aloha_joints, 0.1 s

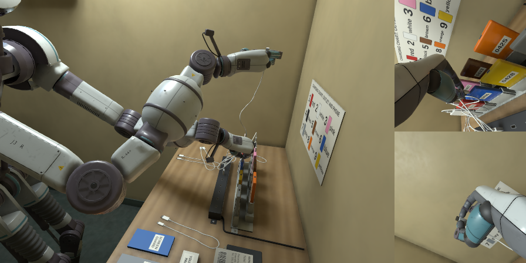R joints 72 21 -42 94 -4 -50 140, 932 -10 625, 70 71 6, 71 -70 -1, 2, tips 25 42 133, 28 73 135, 9 56 78. L joints 60 4 -45 73 -18 -77 18, 900 25 194, 29 57 -77, -95 24 -18, 0, tips 20 -49 153, 24 -68 156, 9 -54 80. Torso joints 542. Base. Camera 611 -797 718, 9 89 -44, 100 -10 2
[1.050, 0.074, -0.785, 1.273, -0.306, -1.335, 0.307, 0.00, 0.020, -0.049, 0.153, 0.024, -0.068, 0.156, 0.009, -0.054, 0.080, 1.255, 0.361, -0.728, 1.636, -0.061, -0.868, 2.437, 0.02, 0.025, 0.042, 0.133, 0.028, 0.073, 0.135, 0.009, 0.056, 0.078, 0.542, 0.000, 0.000, 0.000]

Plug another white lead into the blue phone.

[1.042, 0.078, -0.788, 1.274, -0.316, -1.323, 0.322, 0.00, 0.023, -0.067, 0.147, 0.027, -0.049, 0.149, 0.009, -0.055, 0.079, 1.258, 0.359, -0.729, 1.631, -0.061, -0.867, 2.437, 0.00, 0.026, 0.050, 0.130, 0.029, 0.065, 0.131, 0.009, 0.056, 0.078, 0.542, 0.000, 0.000, 0.000]
